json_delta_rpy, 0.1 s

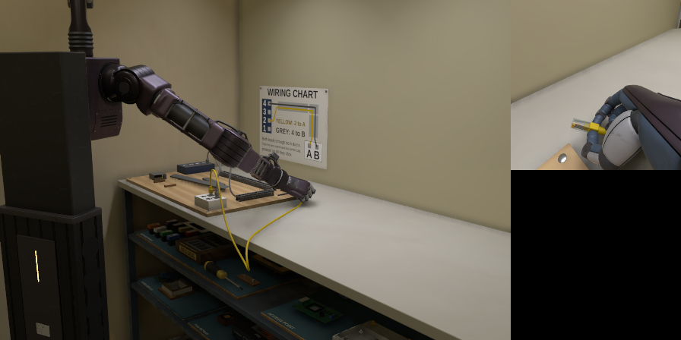R 498 -510 869, 75 -2 -66, -3 -100 0, 1, tips 15 28 90, 16 46 92, 6 37 57, -8 34 51, -18 34 46. Base. Camera -1074 -1024 1287, 90 40 -20, 40 -91 0

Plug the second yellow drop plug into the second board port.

{"arm": {"rotation": {"roll": -0.1, "pitch": -0.3, "yaw": 0.2}, "grip": 0.00}}
